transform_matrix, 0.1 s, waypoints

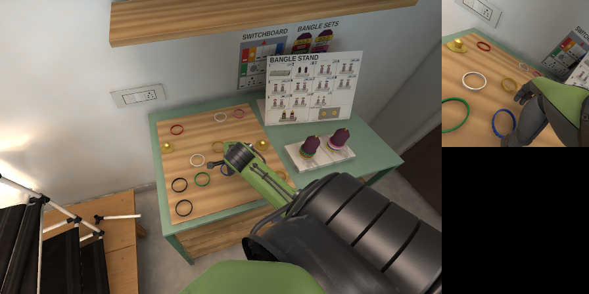R 423 -314 56, 1 -1 -100, 84 -54 1, 74, tips 15 2 124, 21 91 125, 4 92 125, -13 92 121. Base. Head -37 53. Camera 109 -45 707, 48 -36 -80, -60 -80 0
matrix: 0.542 0.841 0.009 0.423 0.841 -0.542 -0.006 -0.314 0.000 0.010 -1.000 0.056; gripper: 0.074; thumb: 0.015 0.002 0.124; index: 0.021 0.091 0.125; middle: 0.004 0.092 0.125; ring: -0.013 0.092 0.121
base: 0.000 0.000 0.000
head: -0.638 0.927

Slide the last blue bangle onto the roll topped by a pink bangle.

matrix: 0.547 0.837 0.012 0.423 0.837 -0.547 -0.007 -0.314 0.001 0.014 -1.000 0.056; thumb: 0.014 0.002 0.124; index: 0.021 0.092 0.125; ring: -0.013 0.093 0.122
head: -0.633 0.928
